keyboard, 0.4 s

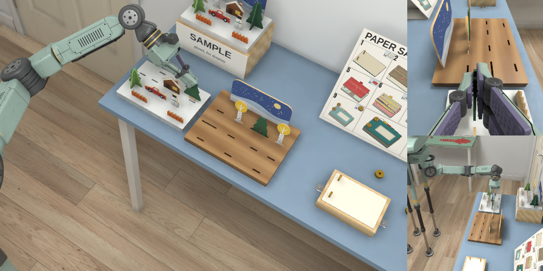R 21 1100 928, 71 54 -46, -54 0 -84, 3. Base. Camera 1201, 4 83 55, 100 -5 0

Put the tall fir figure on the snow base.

> f4 x3
